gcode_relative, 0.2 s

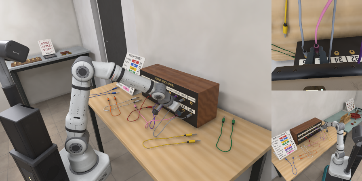R 441 -423 92, 50 -27 -82, 48 88 1, 12. Base. Camera -424 -698 682, 77 48 -43, 48 -87 -11

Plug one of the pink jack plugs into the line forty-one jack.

G91 G1 X6.0 Y9.3 Z-5.8 A0.0 B0.0 C0.0 S0.0
